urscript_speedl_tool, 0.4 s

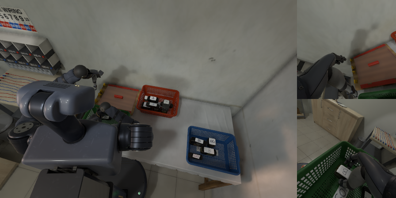R -377 970 447, 0 97 -25, -100 0 0, 41, tips 16 14 125, 23 81 126, 7 60 127, -10 41 57, -21 40 52. L -352 732 688, 0 100 0, 1 0 -100, 96, tips 15 12 123, 21 -106 124, 4 -106 125, -13 -107 122, -28 -104 102. Base. Camera 1780, 1 80 60, 100 -2 0

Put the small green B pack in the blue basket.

speedl(in_tool([0.038, -0.080, -0.185, -0.03, 0.01, 0.09]), a=5) # right
rq_move(185) # right
set_thumb([0.000, 0.000, 0.000]) # right
set_index([0.000, 0.000, 0.000]) # right
set_middle([0.000, 0.000, 0.000]) # right
set_ring([0.000, 0.000, 0.000]) # right
set_little([0.000, 0.000, 0.000]) # right
speedl(in_tool([0.000, 0.000, 0.000, 0.00, 0.00, 0.00]), a=5) # left
rq_move(0) # left
set_thumb([0.000, 0.000, 0.000]) # left
set_index([0.000, 0.000, 0.000]) # left
set_middle([0.000, 0.000, 0.000]) # left
set_ring([0.000, 0.000, 0.000]) # left
set_little([0.000, 0.000, 0.000]) # left
set_base([0.000, 0.000, 0.000])
